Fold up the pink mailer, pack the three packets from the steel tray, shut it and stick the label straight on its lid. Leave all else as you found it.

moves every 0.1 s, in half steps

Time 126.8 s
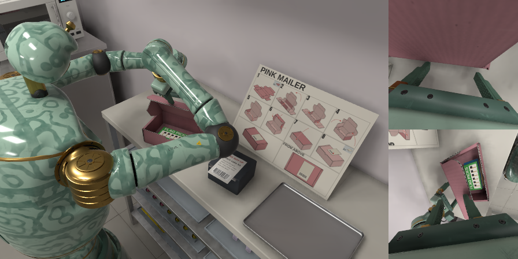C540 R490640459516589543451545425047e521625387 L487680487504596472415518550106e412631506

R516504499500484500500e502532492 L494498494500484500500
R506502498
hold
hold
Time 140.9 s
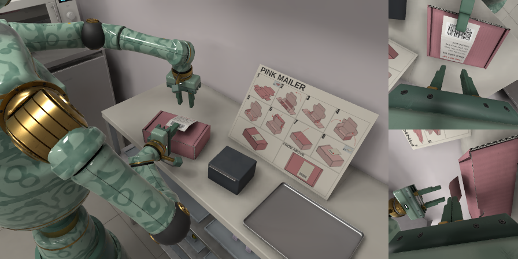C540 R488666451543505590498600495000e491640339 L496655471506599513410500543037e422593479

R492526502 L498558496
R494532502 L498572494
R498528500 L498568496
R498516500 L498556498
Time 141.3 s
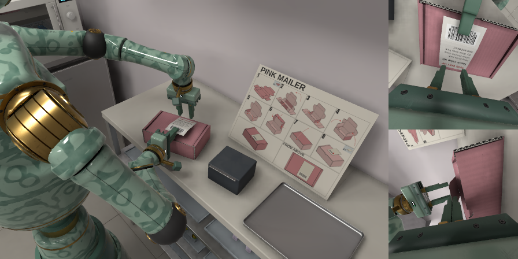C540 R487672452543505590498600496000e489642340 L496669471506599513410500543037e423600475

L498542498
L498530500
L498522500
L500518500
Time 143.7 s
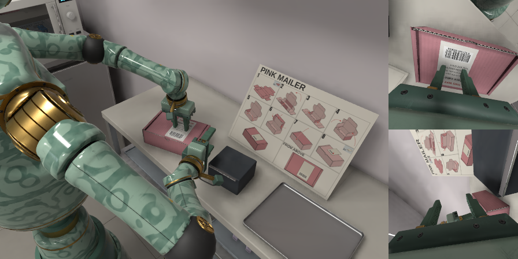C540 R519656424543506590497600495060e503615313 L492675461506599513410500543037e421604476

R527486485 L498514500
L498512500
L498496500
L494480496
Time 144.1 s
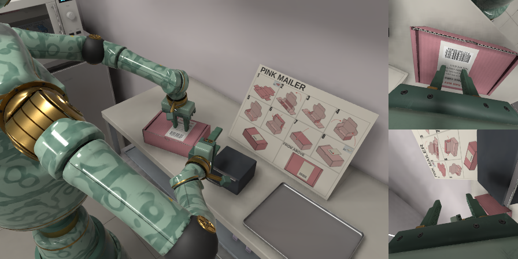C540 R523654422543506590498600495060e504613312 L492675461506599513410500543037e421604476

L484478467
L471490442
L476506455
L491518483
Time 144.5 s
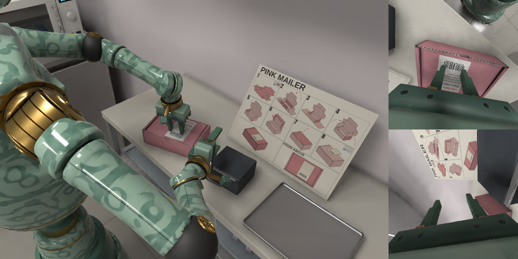C540 R523654422543506590498600495060e503613312 L488673453507599513410500543037e421603477

L498524498
L500524500
hold
L498516500
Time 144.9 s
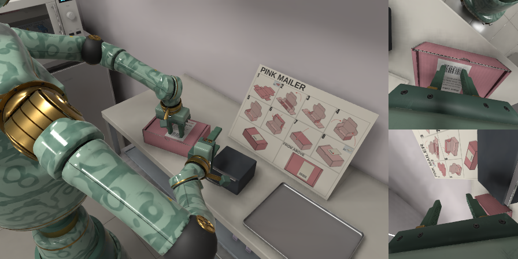C540 R523654422543506590498600495060e503613312 L488676453506599513410500543037e421605476

hold
hold
hold
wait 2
R504500502
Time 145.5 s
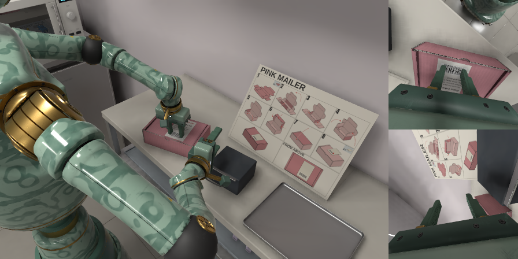C540 R523654422543506590498600495060e503613312 L488676453506599513410500543037e421605476

hold
hold
hold
L498480500500500502506e502480508
L494446502500500502516
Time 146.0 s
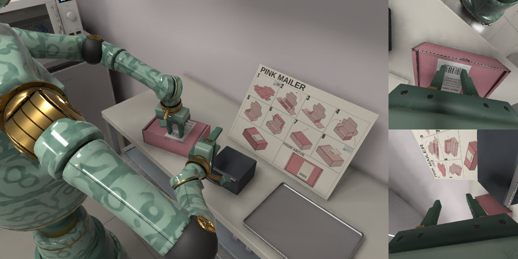C540 R523654422543506590498600495060e504613312 L487674453506599513410500543041e421603477

L479422511
L455422520498500500508
L434438530
L420456538500500500508
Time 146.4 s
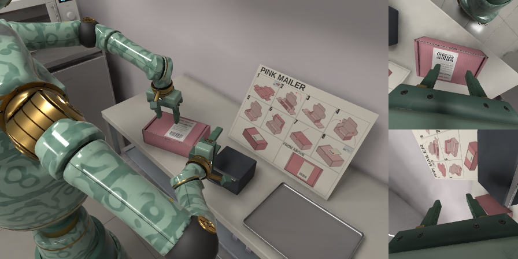C540 R523654422543506590498600495060e504613312 L479659457507599513410500543061e415593488

L412468539
L410470541500500502507
L412470539
L416472537500500502505
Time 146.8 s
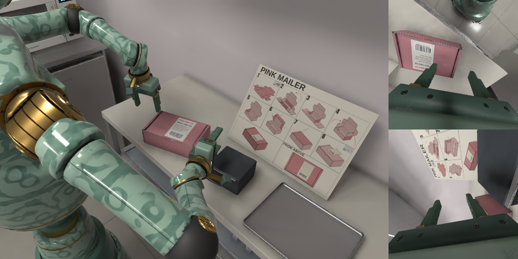C540 R523654422543506590498600495060e504613312 L460653465507599513410501543076e400587501

L430478532
L447484523
L471490512
L490496505
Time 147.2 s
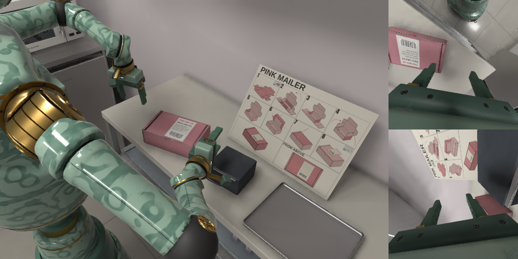C540 R523654422543506590498600495060e504613312 L449649470507599513410501543081e389584507

hold
hold
hold
hold
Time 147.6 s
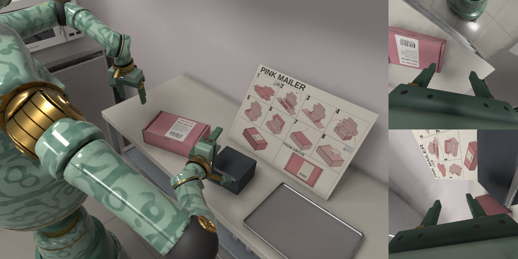C540 R523654422543506590498600495060e504613312 L449649470506599513410500543081e389584507

hold
hold
hold
hold
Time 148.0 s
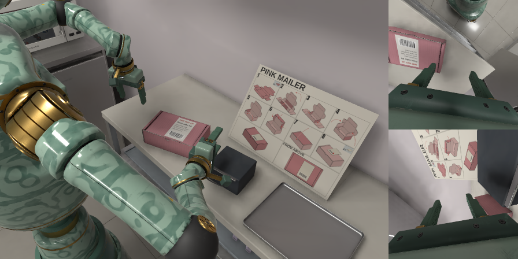C540 R523654422543506590498600495060e504613312 L449649470506599513410500543081e389584507

hold
hold
hold
hold
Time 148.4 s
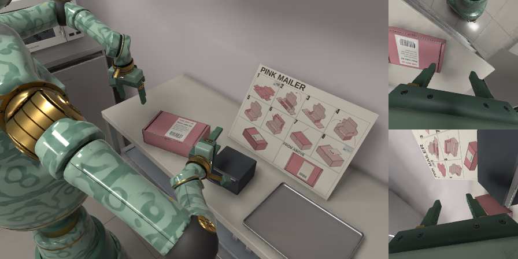C540 R523654422543506590498600495060e504613312 L449649470506599513410500543081e389584507

done
